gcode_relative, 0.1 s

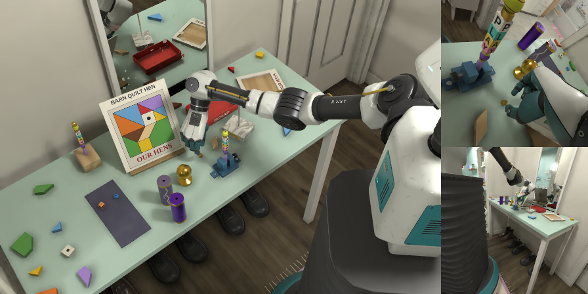R 518 -370 847, 0 0 -100, 24 97 0, 11, tips 15 28 124, 15 65 125, 6 44 73, -10 40 66, -21 39 59. Base. Camera 353 547 2019, 7 -62 -78, -100 -8 -2

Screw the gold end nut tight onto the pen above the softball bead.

G91 G1 X0.3 Y0.1 Z-1.2 A0.0 B0.0 C0.0 S2.8
M100 (thumb) 0.1 3.2 -1.3
M100 (index) 0.2 -4.0 -1.1
M100 (middle) 0.0 -0.2 -2.5
M100 (ring) 0.0 0.0 -2.4
M100 (little) 0.1 0.1 -2.4
